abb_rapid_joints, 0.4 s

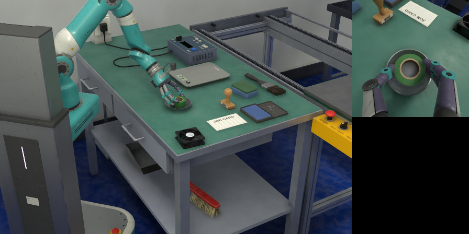R joints 43 39 123 -113 47 -136, 260 -382 35, -18 -71 -68, -98 14 11, 54, tips 0 -37 122, 10 30 123, -10 34 124. Torso joints 487. Camera -1350 -864 918, 83 25 -50, 28 -96 -1
MoveAbsJ [42.6,39.0,122.8,-112.8,47.4,-135.6], vmax, fine, tool0;
g_MoveTo 54.1;
Set_thumb [0.0,-36.6,122.4];
Set_index [9.7,29.7,123.2];
Set_middle [-9.7,34.1,123.6];
Set_torso [487.4];

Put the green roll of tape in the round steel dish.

MoveAbsJ [42.7,40.7,122.6,-114.6,47.6,-133.5], vmax, fine, tool0;
g_MoveTo 55.9;
Set_thumb [0.0,-38.1,122.5];
Set_index [9.7,30.9,123.2];
Set_middle [-9.7,35.7,123.7];
